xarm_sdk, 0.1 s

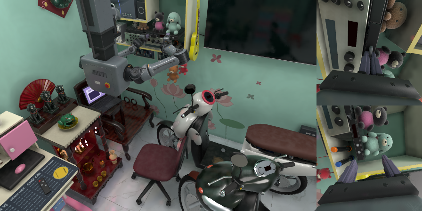R 670 -194 717, 96 28 0, 0 0 100, 70. L 787 94 653, 100 1 0, 0 0 100, 7. Base. Camera -1123 -1038 1500, 69 38 -62, 46 -89 -3
right.set_servo_cartesian([670.3, -194.1, 717.4, 89.9, 0.0, 106.1])
right.set_gripper_position(633)
left.set_servo_cartesian([787.2, 93.9, 652.9, 89.8, 0.0, 90.4])
left.set_gripper_position(67)
base.move(0.0, 0.0, 0.0)

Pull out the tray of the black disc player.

right.set_servo_cartesian([670.0, -194.1, 717.2, 89.9, 0.0, 106.1])
left.set_servo_cartesian([752.7, 93.6, 652.0, 89.9, 0.1, 90.4])
left.set_gripper_position(42)
base.move(-0.1, -0.2, 0.0)
